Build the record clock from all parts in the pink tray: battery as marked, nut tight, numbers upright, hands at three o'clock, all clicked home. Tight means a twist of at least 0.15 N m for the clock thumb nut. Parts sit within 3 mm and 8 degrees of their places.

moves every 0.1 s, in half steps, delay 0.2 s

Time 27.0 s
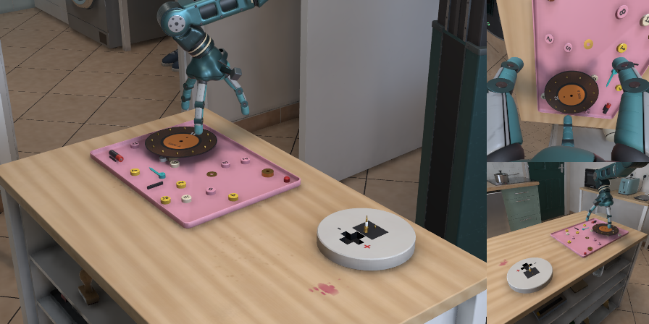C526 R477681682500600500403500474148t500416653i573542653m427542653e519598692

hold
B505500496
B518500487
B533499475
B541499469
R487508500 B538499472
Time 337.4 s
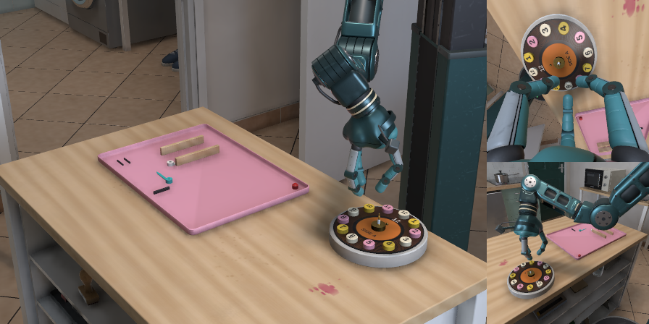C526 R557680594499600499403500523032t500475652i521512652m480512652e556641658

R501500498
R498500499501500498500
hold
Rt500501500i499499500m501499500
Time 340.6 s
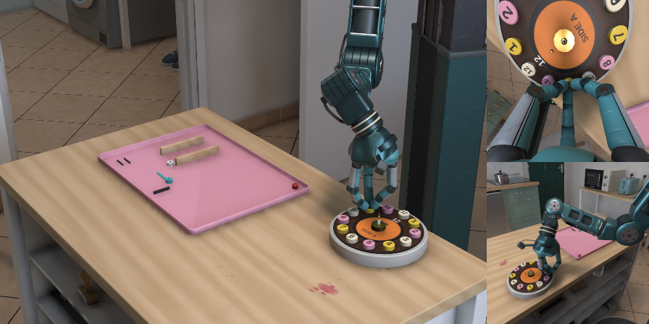C526 R560699608500600500412500548007t500491652i512507652m490506653e563654679

R563494492500482500500
R554516495500484500500t500506497i493496496m509495495
R523534502t500502501i500500502m502499501
R501538508
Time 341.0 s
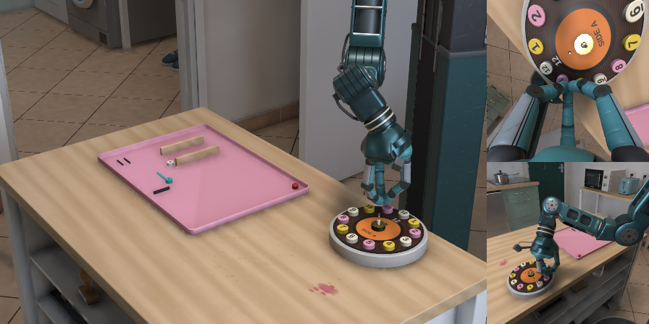C526 R568697607500600500408500540000t500494651i508504650m493504651e565653677

R498542513i499499501
R499540512i497498501m503498501
R498534509
R498520503
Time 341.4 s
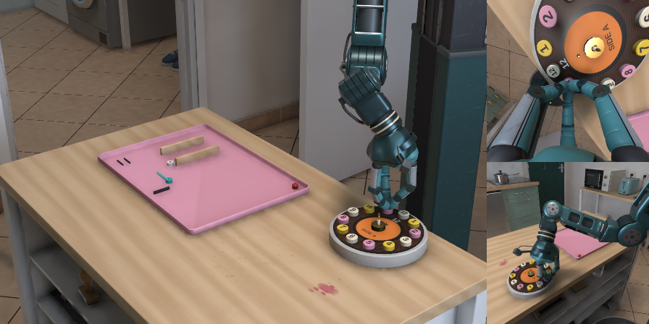C526 R569698607500600497408501540000t500494652i508505652m493504652e565653678

R498506499t500509495i489493493m511494493
R498496499t500526483i470482474m530483474
R504486495t500538467i458475450m542475449
R527484477500492500500t500540463i457475444m544474442
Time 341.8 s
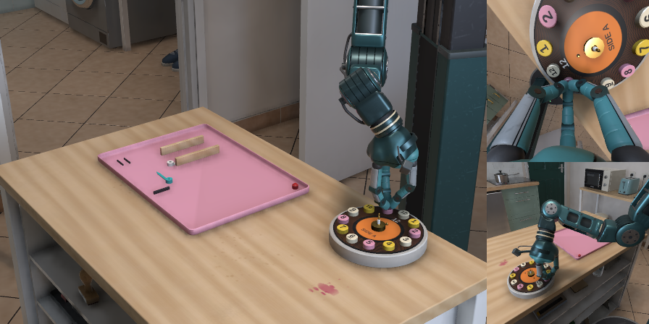C526 R569698607500600500408500540000t500494652i506504652m494503652e565653677

R548494461500486500500i457475445m544475443
R541516471500488500500i458476446m543475444
R518534493
R501540508
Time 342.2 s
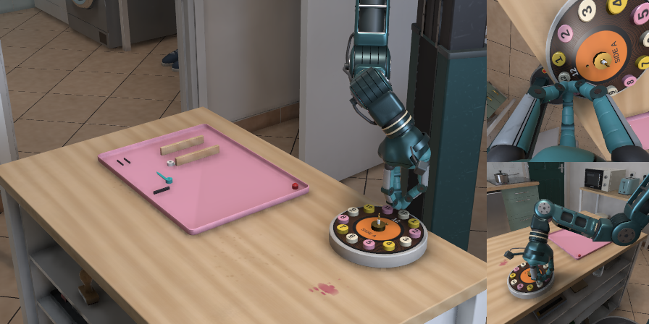C526 R576697601500600500406500533000t500495652i505503651m495503652e567651671

R498542513
Rt500539465
R498534509m543475445
R498520503
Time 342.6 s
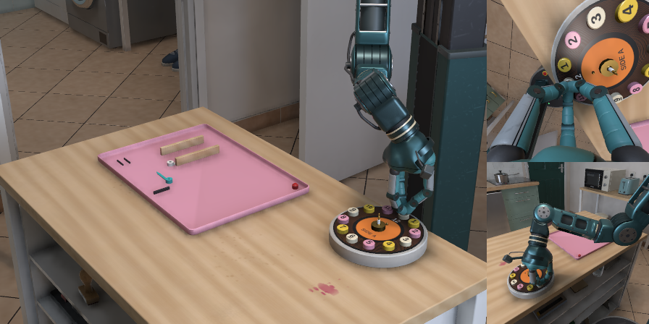C526 R576699601501600497406502533000t500495651i505503651m495503651e567651672

R498504499
R500492497
R502482491
R512482467500498500500
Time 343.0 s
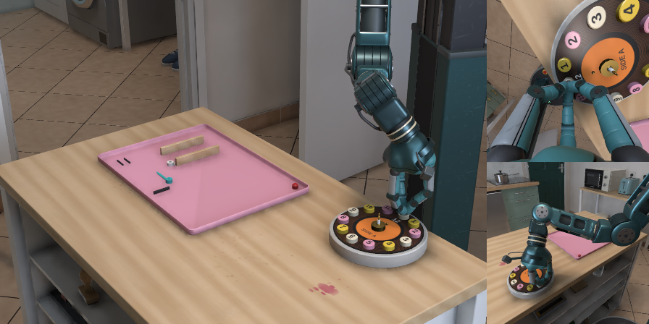C526 R576698601500600500406500533000t500495651i505503651m495503651e567651672

R523494445500496500500
R519516454500496500500
R507534483
R500542507
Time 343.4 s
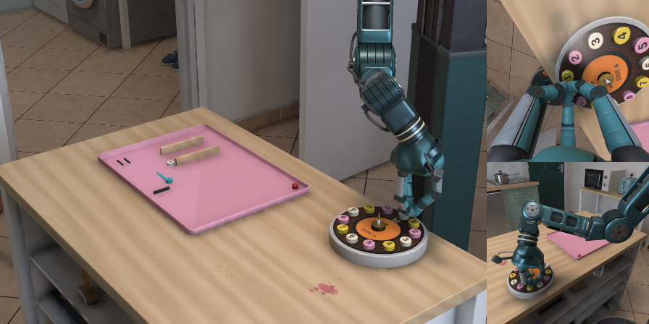C526 R579697593500600500405500531000t500495651i505503651m495503651e568646663

R498544516
hold
R499536512
R499520504
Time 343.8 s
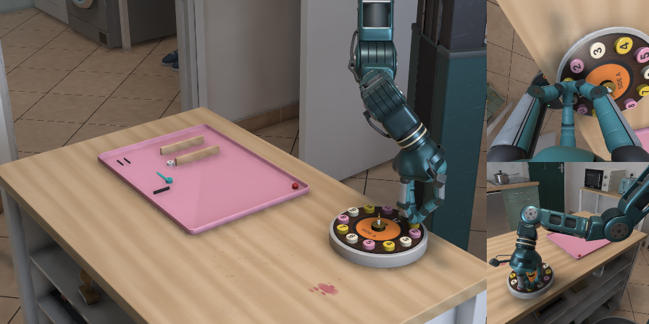C526 R579699592501600497405502531000t500495651i505503651m495503651e568647664

R500504500
R498492499
R498482499
R500482500
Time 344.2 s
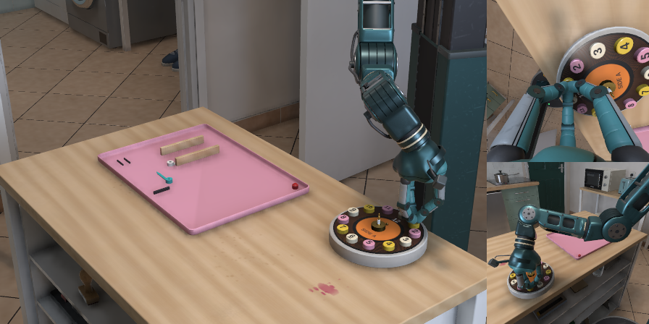C526 R579698592500600500405500531000t500495651i505503651m495503651e568647663

hold
hold
hold
R498492486
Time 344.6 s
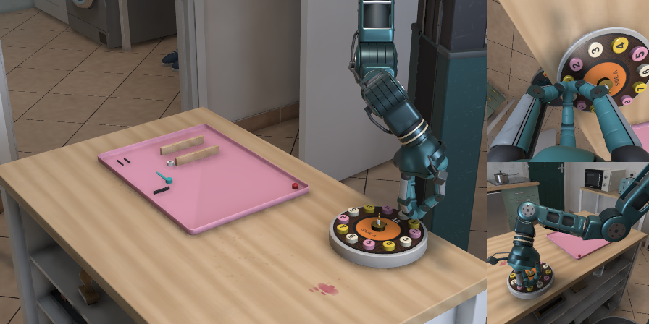C526 R579696592500600500405500531000t500495651i505503651m495503651e568646663

R496488472
R492494457500502500500t500535470i461478455m540477453
R492512454t500531476i466480464m535480463
R494528471500502500500t500525482i471483473m530483472
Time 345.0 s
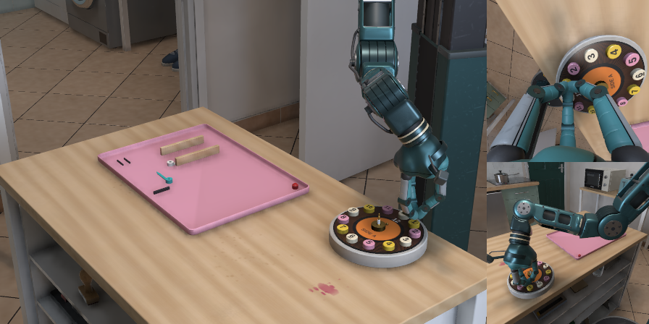C526 R579695587500600500405500532000t500495651i505503651m495503651e567643658

R498540493t500519487i478487481m524486480
R499544512t500513491i485491488m517490487
R498546516t500517489i481489485m520488484
Rt500531476i465480464m535480463
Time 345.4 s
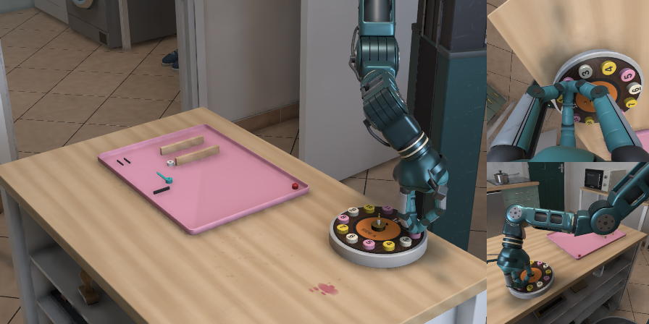C526 R578699583501600500405501532000t500494651i506503651m494503651e567640655

R499538512t500538466i458476448m542476447
R499522504
R498502499t500538467m542476448
R498488499
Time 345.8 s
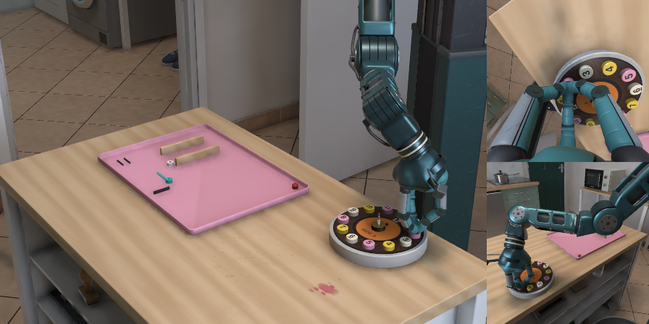C526 R578699583501600498405501532000t500495650i505503650m495503650e567641655

R495480494m543475448
R479482472499506502500t500539467i458476449
R463494453499510502500
R467516464500508500500t500497502i502501503m499501502
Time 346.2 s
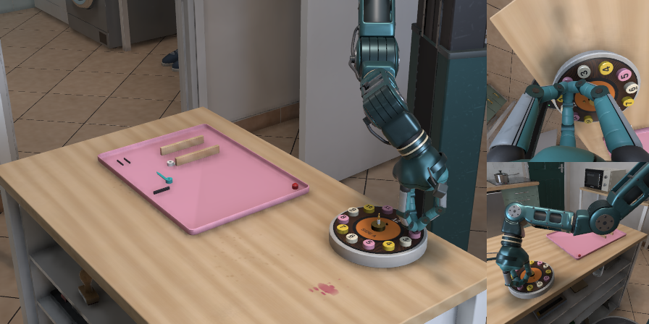C526 R576696581500600500406500534000t500495650i505503650m495503650e566639653

R484534488t500501502i499500503m501499502
R498544509
R499548514t500515491i481489486m520489486
R499550514t500531477i464479464m537479464
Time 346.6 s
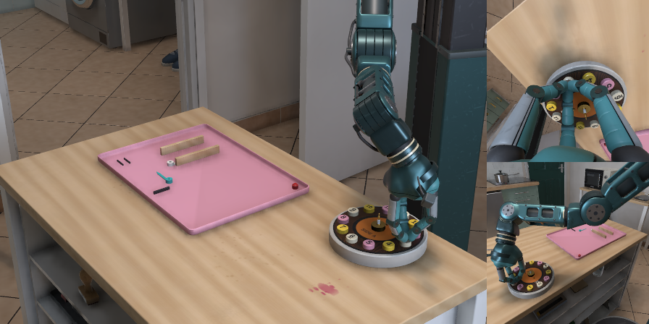C526 R572698576500600499407501537000t500493653i507504653m493504653e564634648

R500544510t500541463i456474442m545474442
R498524503t500540464i456475444
R498506499t500539465i457475445m544475444
R497492498
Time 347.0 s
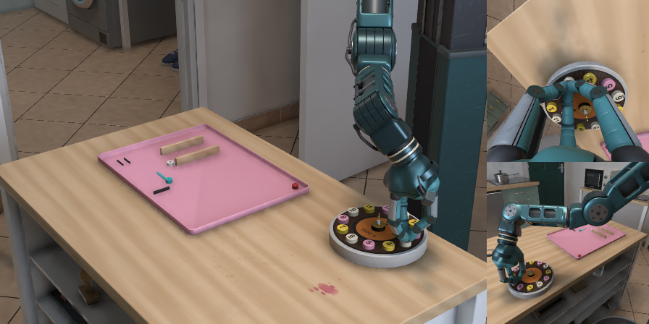C526 R573699576501600498407501537000t500495651i505503651m495503651e564634648

R492482494
R466482485500506500500
R444494479500512500500
R451516486500512500500
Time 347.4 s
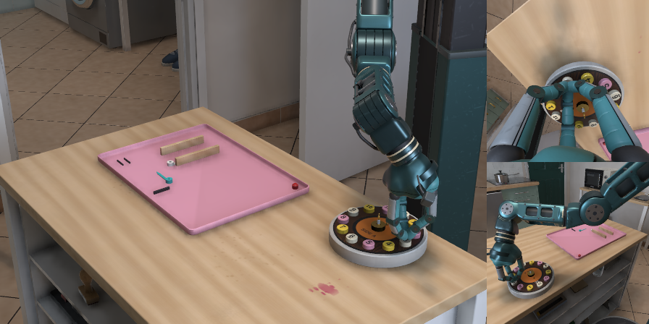C526 R570696575500600500408500538000t500495651i505503651m495503651e563633647

R478534499
R498544509
R504548515
hold
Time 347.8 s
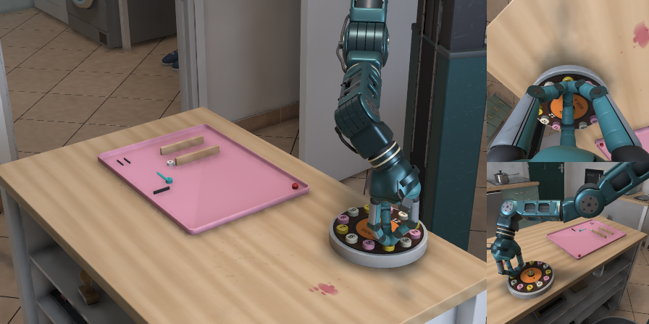C526 R563699573501600499410501543000t500495651i505503651m495503651e559629644

R502540511t500538466m544475445
R502522504
R501504498
R502492497
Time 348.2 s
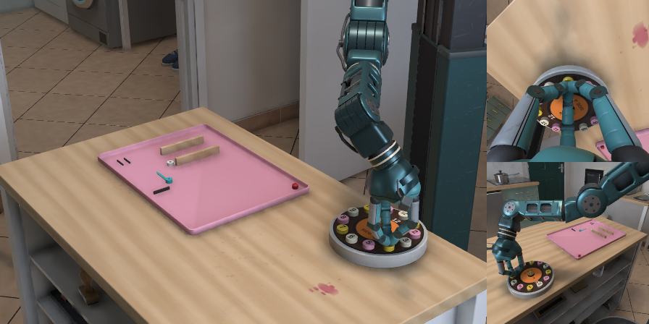C526 R563699573500600499410501543000t500495651i505503651m495503651e559630644

R496482499
R466482505500506500500
R439494512500514500500
R449516512
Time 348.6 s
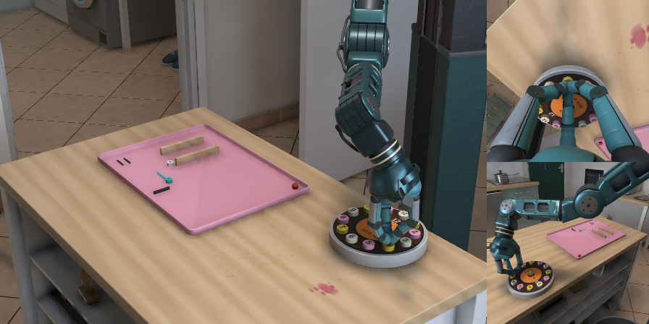C526 R561696573500600500410500544000t500495651i505503651m495503651e558630645

R478534509
R498544509
R502548514
R502546514502500501500
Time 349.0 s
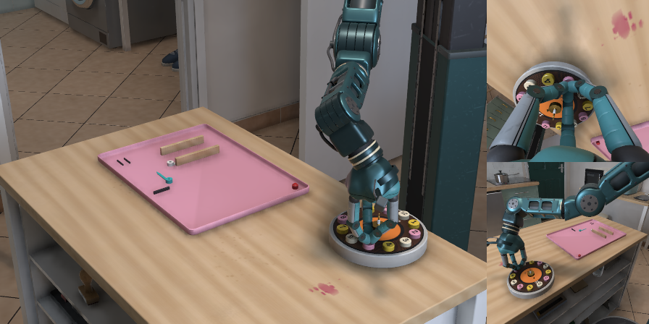C526 R555698574501600500412501548000t500495651i505503651m495503651e555630646

R502540511
R502522504
R501504498
R500492497
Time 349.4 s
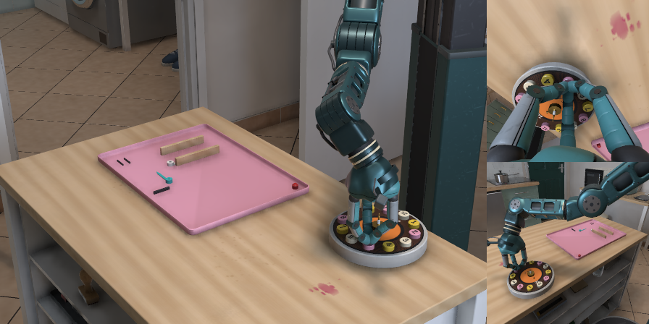C526 R555699574500600498413501549000t500495651i505503651m495503651e555631646

R497482500503502500500
R473482520500508500500
R452494542500512500500
R459518539
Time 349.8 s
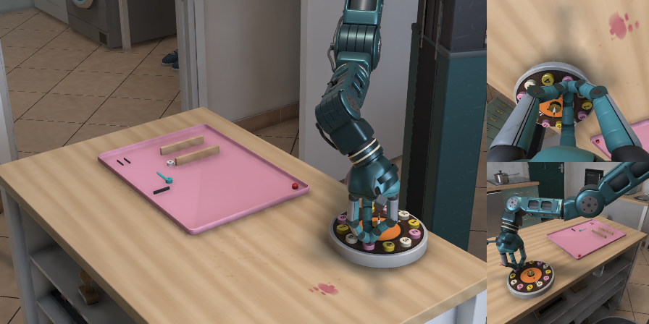C526 R553696575500600500414500550000t500495651i505503651m495503651e555632647

R483534520500504500500
R500544510
R503548512
hold
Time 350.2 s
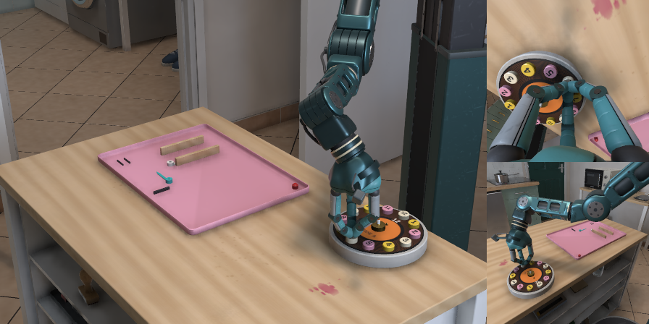C526 R547698580501600499416501554000t500495651i505503651m495503651e553635652

R503540510
R500522503
R500504497
R501492496
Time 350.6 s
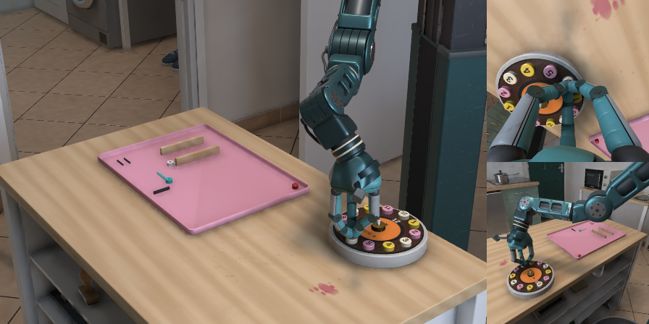C526 R547699580500600498416501554000t500495651i505503651m495503651e553636653

R499482502
R487482531500504500500
R478492561500508500500
R482500551
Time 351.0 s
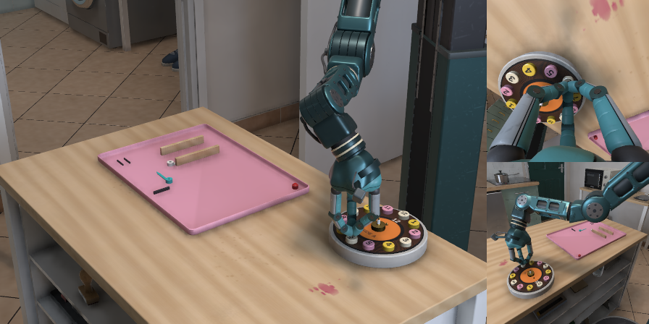C526 R547697580500600500416500554000t500495651i505503651m495503651e553636652

R492500521
hold
hold
Rt500536468i459476449m542476448
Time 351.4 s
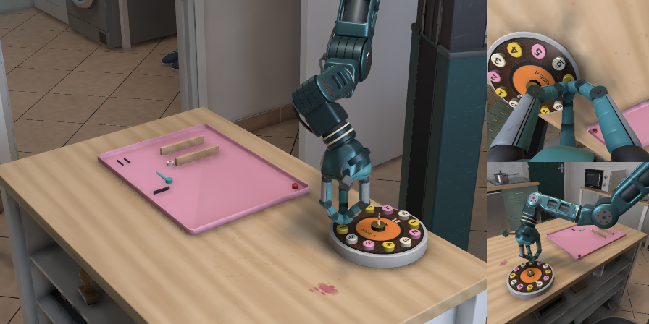C526 R544696588500600500418500557000t500495651i505503651m495503651e553642660

Rt500532474i463478459m538478458
R500508503t500527480i468481468m533481468
R501526506t500521485i474485476m527484476
R501540508t500515489i480489484m521488483
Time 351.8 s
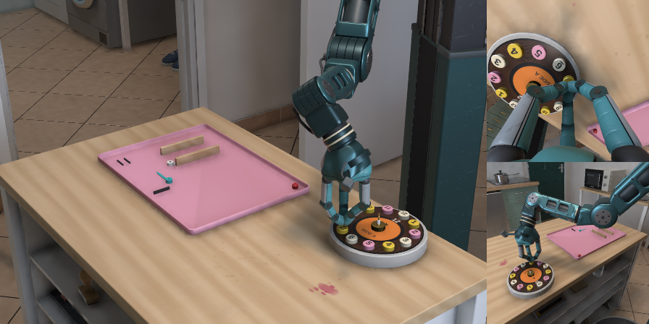C526 R544697588500600500418500557000t500494651i505503651m495503651e553642660

R502544511t500509494i488493491m513492491
R502548514t500523484i472484475m529483474
R502542511t500535470i460477452m541476451
R501530506t500537467i458476448m543475447
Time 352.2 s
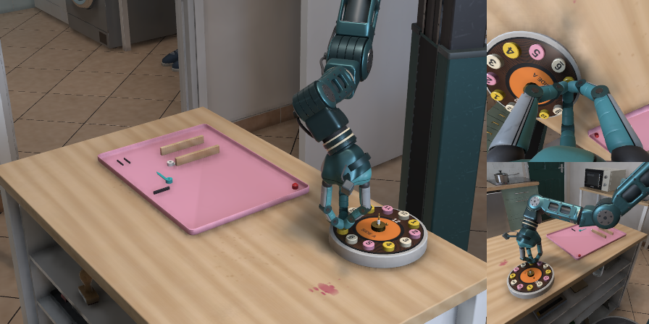C526 R544699589500600497418501557000t500494650i506503650m495503650e553642661

R498510499
R497494498t500537468i458476449
R498482496
R500478497m543475447
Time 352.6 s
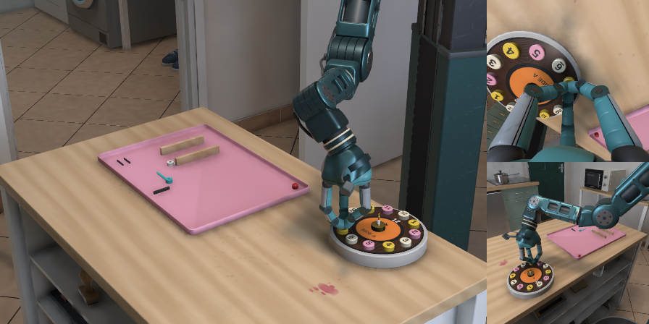C526 R544699588500600500418501557000t500494650i505503650m495503650e553642660

R500486500t500538468i458476448
Ri457475448m544475447
hold
Rm544475446
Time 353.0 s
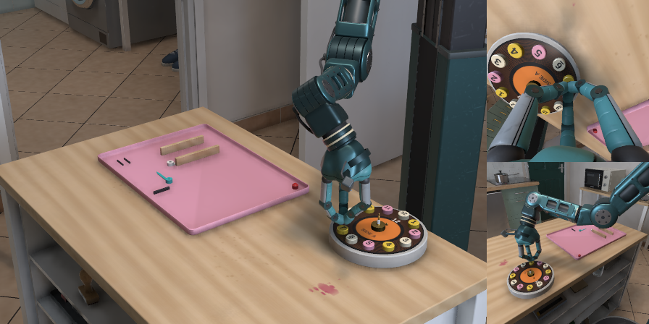C526 R544696588500600500418500557000t500494650i505503650m495503651e553642660

R500500500t500498502i501500502m500500502
R500498503t500500502i499500502
R502492514500504500500t500501500i499499499m501500499
R504488528500508500500t500503498i495497497m505497497
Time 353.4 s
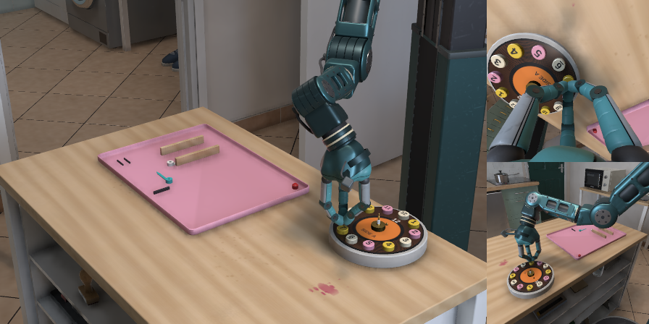C526 R544696588500600500418500557000t500492652i506504653m494504653e553642660

R505498541500510500500m506496497
R506512546500512500500t500503498
R506528536
R503540520
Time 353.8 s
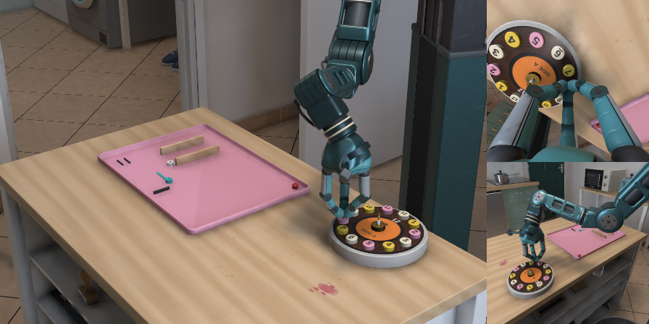C526 R545695594500600500421500561000t500492652i507504653m493504653e554645665

R502542511
R502546511t500506497i492495495m508495495
Rt500507497i490494495m509495495
R501538508t500508497i489494495m511494495
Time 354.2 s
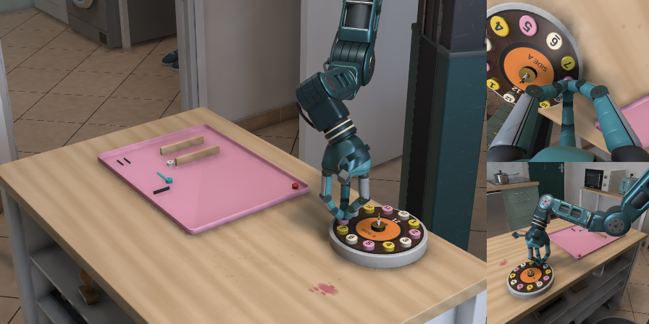C526 R545698598500600497423501563000t500492652i507504652m494503652e556648670

R500522503t500509496i488493494m512493494
R500506497t500510496i487492493m513492493
R498494496t500511495i486492492m514492492
R498484496t500511494i485491491m515491491
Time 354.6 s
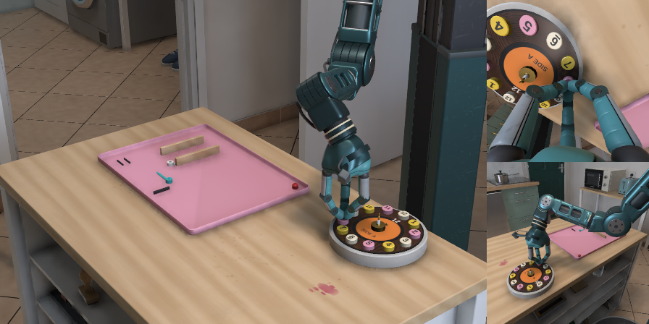C526 R545698598500600499423501563000t500492652i506504652m494503652e556649670

R500484497t500512493i484491489m517490489
Rt500513493i483490489
R502498501t500513493i482490488m518489488
Rt500514492i481489487m519489487
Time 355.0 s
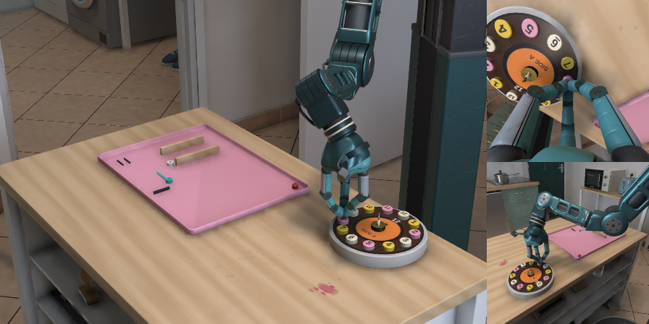C526 R545696597500600500423500563000t500493652i506503653m494503653e556648669

R500498500m520489487
R508492509t500509494i487492491m514492490
R516486522500498500500t500499498i498499497m502499497
R525494533500494500500t500492500i507504500m493504499
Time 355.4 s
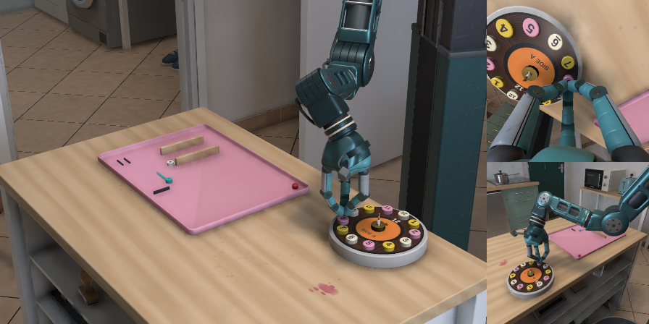C526 R545696597500600500422500563000t500493652i506503653m494503653e556648669

R529506539500492500500t500492500i508504500m492505500
R521510528t500494501
hold
Rm499501500
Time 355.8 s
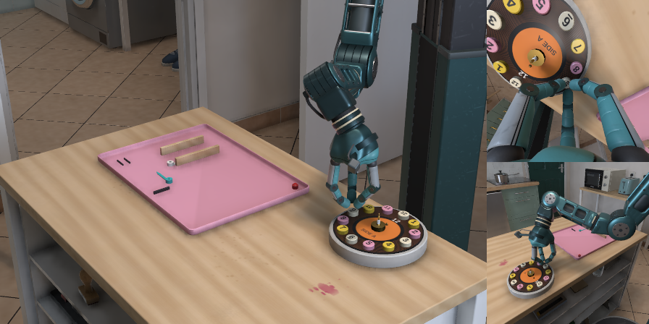C526 R551695604500600500420500560013t500485652i513507652m487507652e559652675

Rt500501500i499500500m501500500
Rt500501500
hold
R502504501
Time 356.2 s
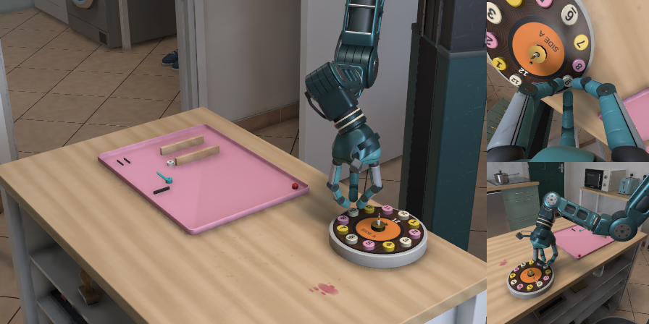C526 R551695604500600500420500560014t500485652i513508652m487508652e559652675

R502512501
R502518501
R500520500
R500514500
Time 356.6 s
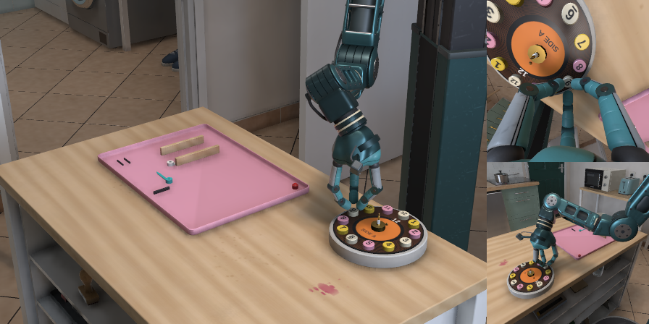C526 R551697604500600500420500560014t500485652i513507652m487508652e559652676

hold
R500502500500494500500
R500502500500484500500i501500501
R500502500500482500500
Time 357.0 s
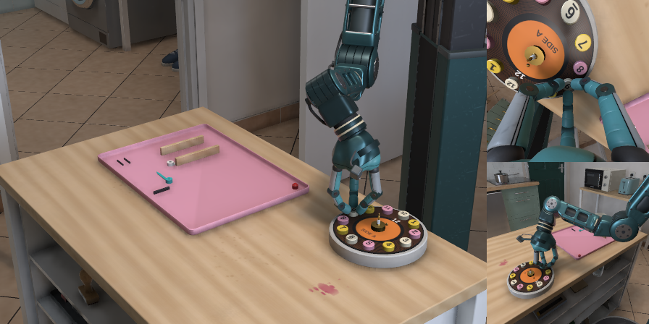C526 R551699604500600500419500559013t500485652i513507652m487508652e559652676

hold
R500498500
R500490500
R500480500
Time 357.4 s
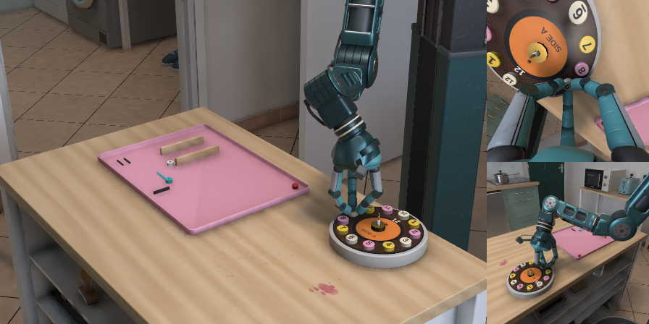C526 R551699604500600500415500552013t500485652i513507652m487508652e559651675

R500470500
R500466500
R500464500
R500472500
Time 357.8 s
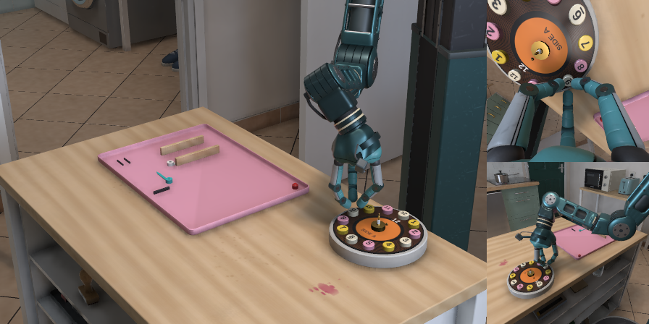C526 R551694604500600500415500552014t500485652i513508653m487508652e558651674

hold
hold
R500500500
hold
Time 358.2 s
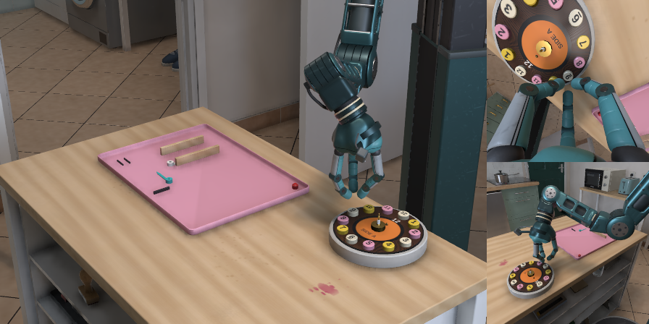C526 R551690604500600500415500552014t500485652i513508653m487508652e558650673

Rt500507500i494497499m506497500
hold
Rt500505500i495497500
hold
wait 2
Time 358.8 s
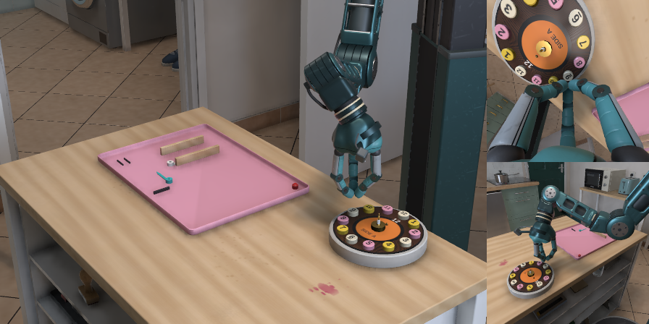C526 R551690604500600500415500552002t500491653i508505653m492505653e558650673

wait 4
R500522500500510500500t500503499i497499499m503498499
R500546500500520500500t500511494i485491491m514492491
R502556504500516500500t500525483i469482473m530482474
R501548506t500521487i474485479m525485480
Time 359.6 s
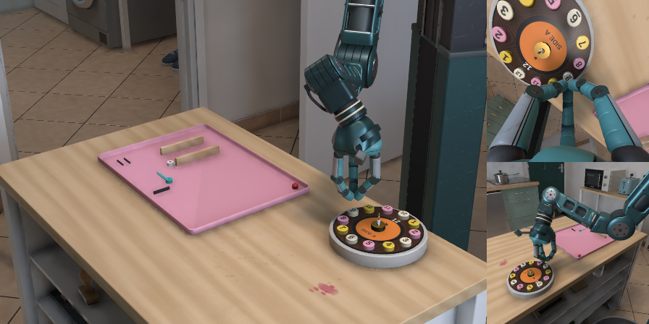C526 R551694604500600500418500558000t500492652i507504653m493504652e559651675

R501540508t500513492i482490487m517490488
R502542511t500516491i479488485m520488485
Rt500530478i464479464m535480464
R501534508t500538466i457475445m543475446
